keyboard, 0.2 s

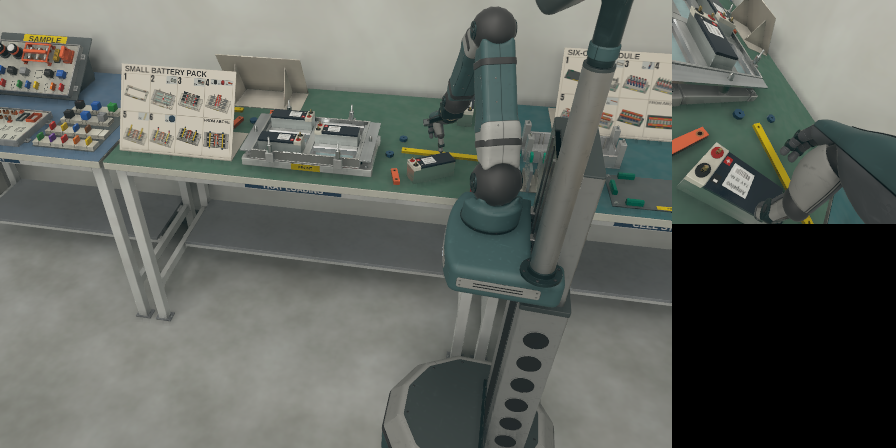R 311 980 1638, 6 100 4, -16 -3 99, 68, tips 15 5 125, 21 88 126, 4 89 125. Base. Camera 1947, -1 63 78, 100 1 0

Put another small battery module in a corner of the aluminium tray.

> a9 f5 s11 q6 l4
